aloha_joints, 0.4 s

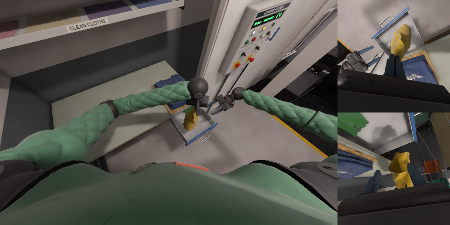R joints 35 65 -63 102 119 -62 -93, 590 -319 956, -21 75 -62, -96 -27 0, 66. L joints 48 14 -72 123 47 -102 75, 503 -175 1104, 13 -21 -97, 30 94 -17, 2. Torso joints 920. Base. Head 0 58. Camera 132 -7 1664, 52 0 -85, 0 -100 0
[0.842, 0.244, -1.262, 2.145, 0.828, -1.788, 1.315, 0.02, 0.603, 1.139, -1.096, 1.787, 2.074, -1.090, -1.627, 0.60, 0.920, 0.000, 0.000, 0.000, -0.002, 1.013]

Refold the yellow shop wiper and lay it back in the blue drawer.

[0.812, 0.240, -1.244, 2.142, 0.798, -1.799, 1.566, 0.03, 0.544, 1.167, -1.076, 1.853, 2.123, -0.947, -1.579, 0.56, 0.921, 0.000, 0.000, 0.000, -0.003, 1.010]
